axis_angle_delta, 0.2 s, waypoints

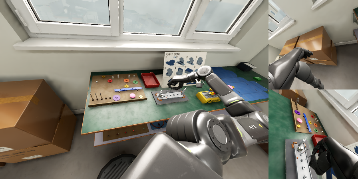R 212 -621 100, 8 3 -100, 95 31 9, 0, tips 18 38 106, 19 52 108, 7 45 63, -10 43 56, -22 42 51. L 450 241 249, 0 0 -100, -100 0 0, 96, tips 15 12 123, 21 -106 124, 4 -106 125, -13 -107 122, -28 -104 102. Base. Head -46 41. Camera 121 -61 558, 42 -54 -73, -71 -70 10

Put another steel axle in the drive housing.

right position: 0.2 0.1 0.0; thumb: 0.3 1.6 -1.0; index: 0.3 -1.3 -0.8; middle: 0.0 0.0 0.0; ring: 0.0 -0.1 0.0; little: 0.0 0.0 0.1
left position: 0.0 0.0 0.0; rotation: -0.45 0.89 0.02 0.1
base: 0.0 0.0 0.0
